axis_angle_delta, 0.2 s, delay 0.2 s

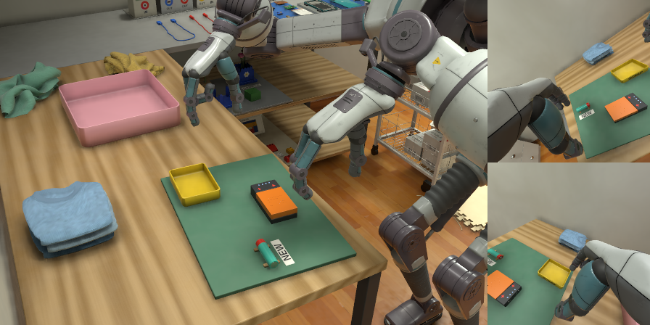R 689 -227 153, -3 26 -97, 100 1 -2, 56, tips 22 4 153, 21 108 155, 8 55 93. L 641 118 172, 0 0 -100, -100 5 1, 87, tips 22 -4 153, 30 -111 155, 6 -112 154. Base. Camera 1112 672 667, -40 -73 -55, -87 49 -1

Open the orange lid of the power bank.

right position: -3.4 6.8 -2.9; rotation: 0.99 0.12 0.03 17.5; gripper: 3.3; thumb: 0.0 1.6 0.0; index: 0.1 -1.7 0.0; middle: 0.0 0.0 0.1
left position: 1.3 -8.5 -5.5; rotation: -0.04 -0.09 -0.99 3.1; gripper: 8.0; thumb: 0.0 -0.5 0.0; index: 0.0 0.1 0.0; middle: 0.0 0.3 0.0
base: 0.0 0.0 0.0
